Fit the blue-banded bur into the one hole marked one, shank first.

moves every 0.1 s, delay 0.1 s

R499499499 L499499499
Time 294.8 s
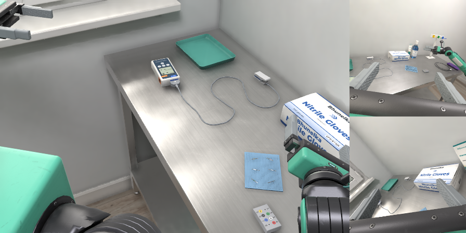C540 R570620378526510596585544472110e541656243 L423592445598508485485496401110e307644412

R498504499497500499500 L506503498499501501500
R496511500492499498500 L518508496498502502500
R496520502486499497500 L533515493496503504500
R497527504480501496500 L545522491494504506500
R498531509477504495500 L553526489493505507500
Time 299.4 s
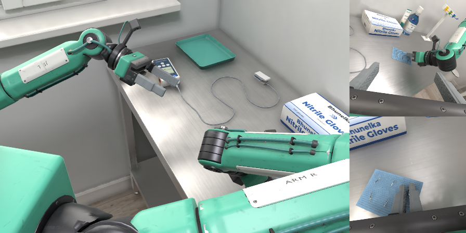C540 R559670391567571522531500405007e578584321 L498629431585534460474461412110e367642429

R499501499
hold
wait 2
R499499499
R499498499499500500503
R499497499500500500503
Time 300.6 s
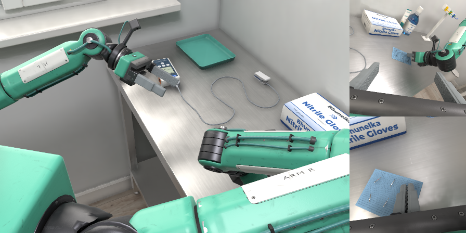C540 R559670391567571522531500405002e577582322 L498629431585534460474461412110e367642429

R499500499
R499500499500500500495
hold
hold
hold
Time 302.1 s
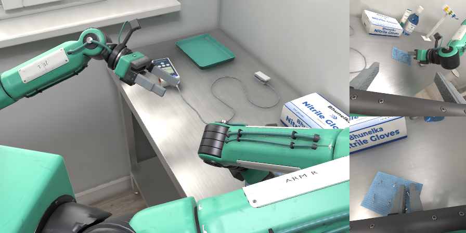C540 R559667391567571522531500405028e577581320 L498629431585534460474461412110e367642429

R499502499
hold
hold
R499499499
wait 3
R500499502500486500481
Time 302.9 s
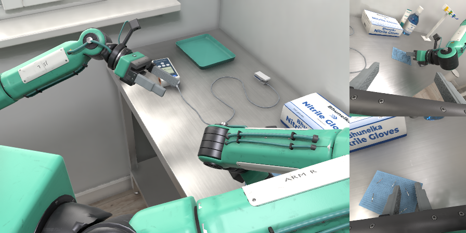C540 R559667391567571522531500405028e577582320 L498629431585534460474461412110e367642429

R499499503501474500500
R498500501501477499500
R498501501501487499500e504517477
R498502502500494500500
R499503500
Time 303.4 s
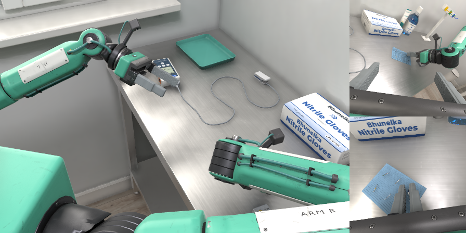C540 R559669392557571541558500419008e580590304 L498629431585534460474461412110e366642429

R499503499500499500500
R499503499
R499503499
R499502499
R499501499
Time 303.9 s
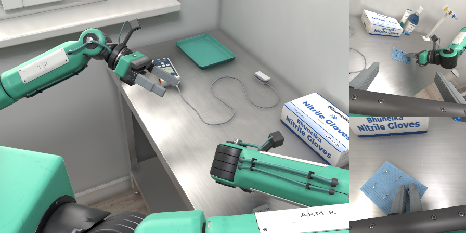C540 R559670392557571542559500419008e580591304 L498629431585534460474461412110e367642429

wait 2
R499499499500500500500
R499498499500500500503
R499498499500500500503
R499498499500500500497
hold
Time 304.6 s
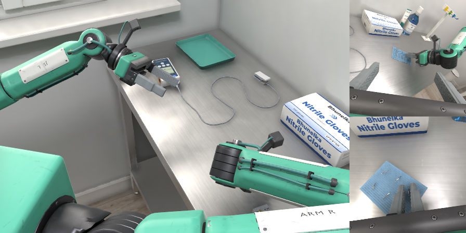C540 R559670392557571542559500419006e580591304 L498629431585534460474461412110e367642429

R499499499
R499500499
R499500499
R499500499
R499500499500500500503
R499500499500500500497
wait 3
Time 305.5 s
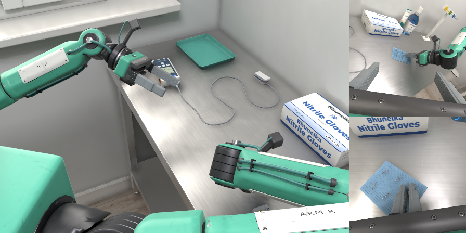C540 R559670392557570542559500419006e580591304 L498629431585534460474461412110e367642429

hold
hold
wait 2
R499498499 L501498498495497502500
R499496500500499500500 L502497496490494503500
R500492503500495498500 L504495494485492504500
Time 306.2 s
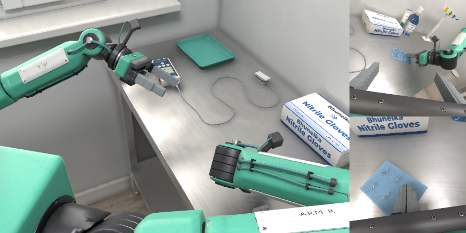C540 R559670392557570542559500419000e580591304 L498628430586534461477456413110e366642429

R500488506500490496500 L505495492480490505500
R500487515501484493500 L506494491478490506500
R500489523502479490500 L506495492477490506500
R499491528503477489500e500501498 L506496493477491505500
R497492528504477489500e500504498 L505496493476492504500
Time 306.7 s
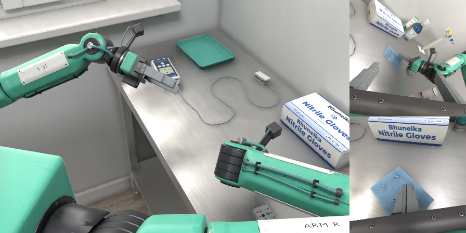C540 R559665400552563557578493438000e580593299 L502626427589529464498425433110e366640429

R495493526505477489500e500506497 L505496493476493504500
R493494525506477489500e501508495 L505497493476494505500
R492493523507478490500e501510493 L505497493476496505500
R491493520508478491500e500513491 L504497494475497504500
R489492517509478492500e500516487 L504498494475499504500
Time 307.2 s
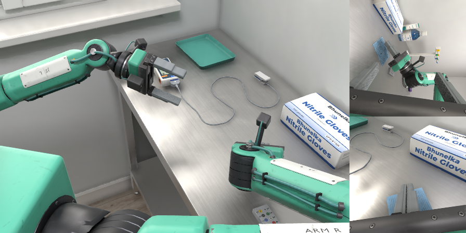C540 R557662414534548581594480472000e580597296 L505625424590521463511404473110e368642429

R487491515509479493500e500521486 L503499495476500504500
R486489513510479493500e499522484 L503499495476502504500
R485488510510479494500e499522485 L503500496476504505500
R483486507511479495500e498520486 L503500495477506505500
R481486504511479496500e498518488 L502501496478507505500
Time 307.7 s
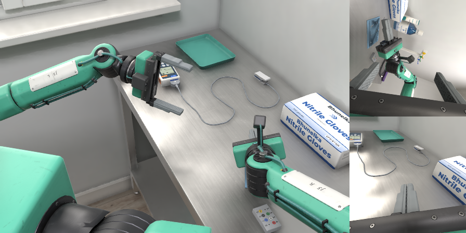C540 R551658421508532594595470502000e580606290 L507625422588512454519403512110e372646427

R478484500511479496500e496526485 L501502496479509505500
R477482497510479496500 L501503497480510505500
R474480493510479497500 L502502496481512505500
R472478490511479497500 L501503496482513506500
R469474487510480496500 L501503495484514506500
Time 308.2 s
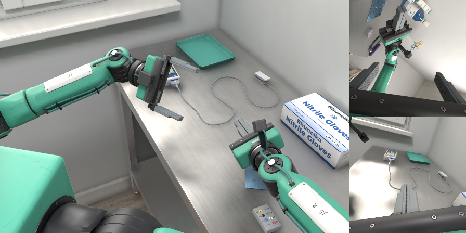C540 R538650421470514594585459533000e574632279 L509627420576498435536418545110e383649423

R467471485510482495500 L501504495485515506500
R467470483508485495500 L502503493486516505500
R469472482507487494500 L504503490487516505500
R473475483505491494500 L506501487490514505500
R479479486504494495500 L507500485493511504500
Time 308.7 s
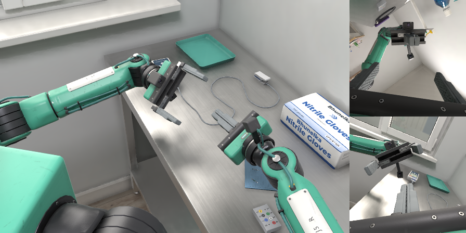C540 R522636414445505583569446549000e570642277 L511629416557486419558436551110e398647419

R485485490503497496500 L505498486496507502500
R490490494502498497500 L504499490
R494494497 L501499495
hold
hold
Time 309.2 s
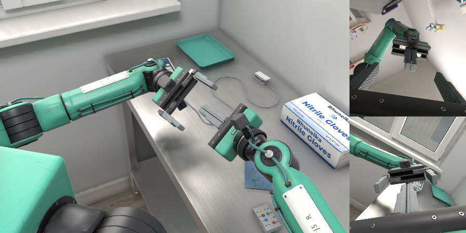C540 R516631411442506581563440549000e571639276 L513629412550483415564441549110e402646417

hold
L501498499500500500460
R499499499 L502497499500500500460
L502496499500500499460
L501497499500500499460
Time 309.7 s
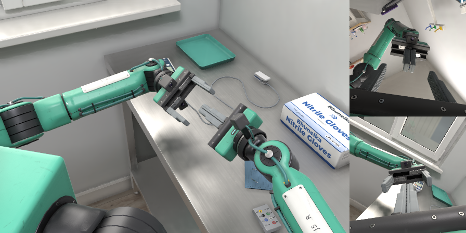C540 R516631411442506581563440549000e571640276 L514628412550483415564440549066e403645417

L499498499500500500460
L498499499500500500468
hold
L499499499
hold
hold
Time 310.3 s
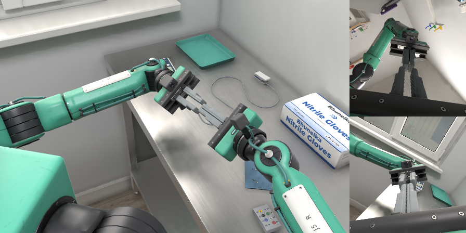C540 R516631411442506581563440549000e571640276 L514628412550483415563440549013e404645416

hold
L498499499500500500496
hold
L499499499500500500497
hold
hold
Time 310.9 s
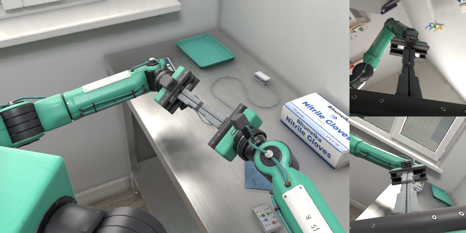C540 R516631411442506581563440549000e571640276 L514628412550483415564441549001e404645416

hold
hold
hold
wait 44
R499499499500500499520
hold
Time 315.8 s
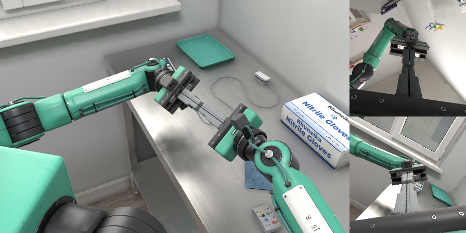C540 R516631410442506581563440549004e571639276 L514628412550483415564441549001e404645416

R499499499500500500500
hold
R503500495500500499500 L500502498501499503500
R510502487499500497500 L502508495504498508500
R520509477497501492500 L508515487507495514500
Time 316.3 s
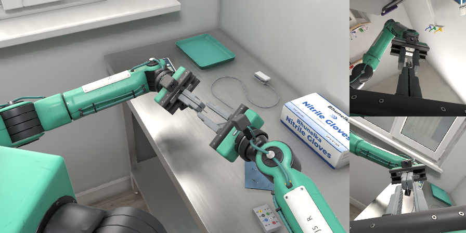C540 R519631408442508581562439550020e570641273 L515630411552487415566443549001e402645417

R530518469494501485500 L517521476509492520500
R535524464492501479500 L523524468509489525500
R537526462491500476500e484496467 L527523464508486526500
R536525461491499475500e484496470 L528521464507485525500
R535523459491497474500e482506475 L529520464505485524500
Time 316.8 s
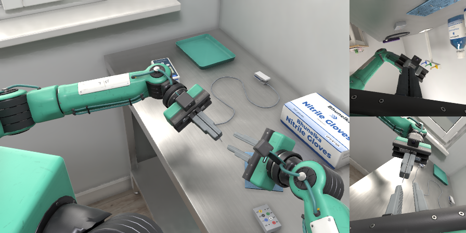C540 R537643389451538578539429559020e560641255 L528642395565525428575466557001e400636422

R534521456492496475500e478515478 L530519463504484523500
R533518453493495476500e475521481 L530517463503483522500
R530515451494494477500e473522482 L529516465502482520500
R528513450497493479500e472517480 L530517466501482518500
R522510457499493484500 L525515471499484514500
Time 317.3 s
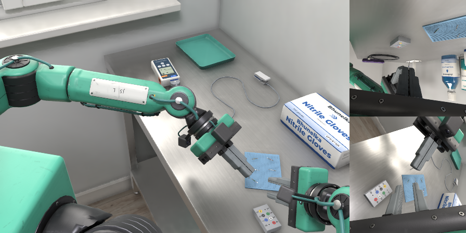C540 R552652367464562569506427568020e549650246 L542651378569551448565489575001e411616421

R513507470501495490500 L516512481499488509500
R507504481502496494500 L510509489499491505500e516487487
R505503485503496496500 L508509490499493504500e511516493
R504502486504497497500 L507509492499493503500
R503502488505497497500 L505509495498493501500
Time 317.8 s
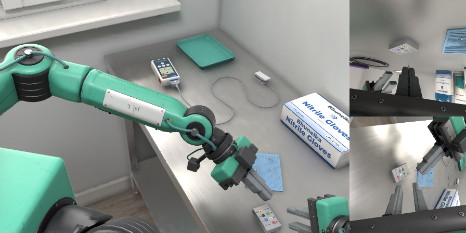C540 R558656353468564569489425565020e536656238 L551659369570560461549499587001e424607412

R501501491504498498500 L502506497499495500500
Re495503499 L500504498e496541501
R499500499
hold
hold
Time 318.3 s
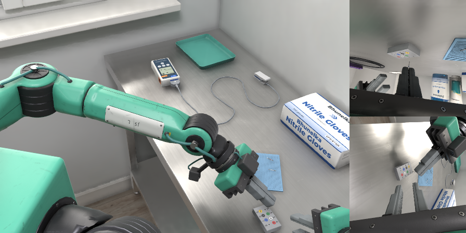C540 R559657351468563571486423562020e533658237 L552661369571560464545500589001e423616412

L497502500500500499500
L495504502
L495504503
L497503501500500499500
hold
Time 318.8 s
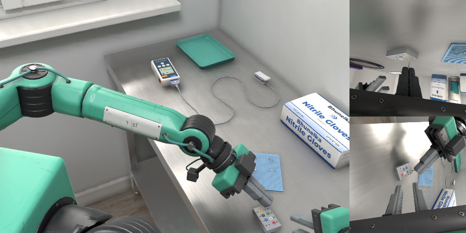C540 R559657351468563571486423562020e533658237 L551663370572559464545500589001e422617413

hold
hold
L498499499499500497500
L498500499497500495500
L498500499
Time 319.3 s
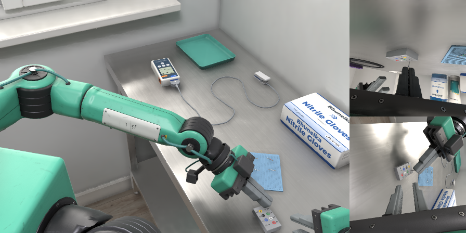C540 R559657350468563571486423562020e533658237 L550663369574556463545500589001e420620414

hold
hold
hold
hold
L499500499
hold
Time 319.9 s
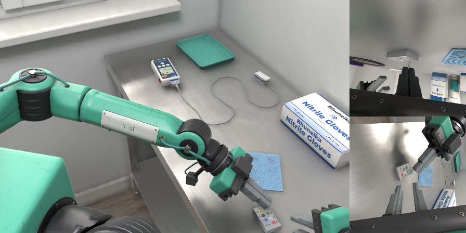C540 R559657351468563571486423562020e533658237 L550664369575555462545500589001e420620414

L499501499
L499501499
L499501499
hold
L499500499
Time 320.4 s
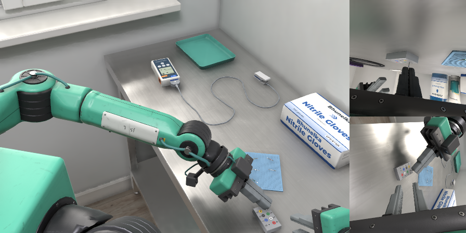C540 R559657351468563571486423562020e533658237 L551665369574555462545500589001e420621414

hold
hold
L499501499
L499503499
L499503499
L499502499
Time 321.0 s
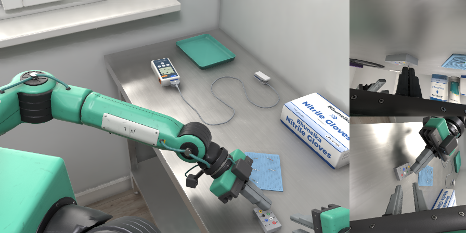C540 R559657351468563571486423562020e533658237 L551666369574555462545500589001e420622413

hold
hold
hold
L498499499500500499513
hold
L499499500
